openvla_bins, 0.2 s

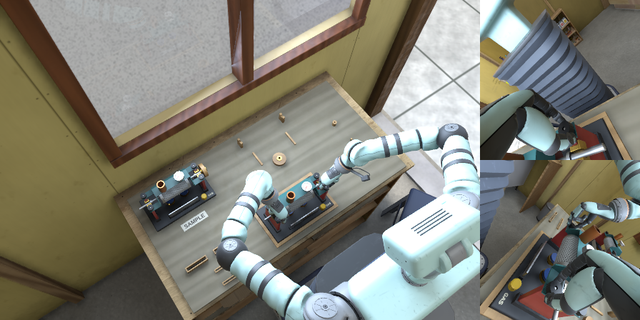R 316 98 1566, 4 43 90, -92 36 -13, 8, tips 13 25 104, 13 54 106, 5 38 53. L 135 209 1517, 3 43 90, -80 -54 28, 9, tips 14 -24 104, 13 -53 106, 6 -38 53. Base. Camera 1609, -3 -44 -90

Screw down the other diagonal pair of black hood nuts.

128 129 128 129 161 198 0 128 128 128 128 128 128 128 128 128 128 128 128 130 162 198 0 128 128 128 128 129 128 128 128 128 128 128 128
